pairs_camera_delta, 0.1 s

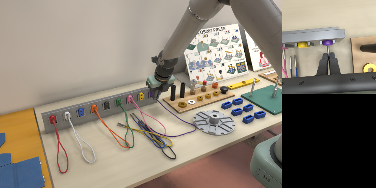R 66 10 1081, -17 65 74, 89 -23 40, 5. Camera 606, 0 -87 -49

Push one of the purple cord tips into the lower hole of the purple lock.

position x=-5 y=-5 z=+7 rotation rx=+0.4 ry=-0.2 rz=+0.2 grip=-4
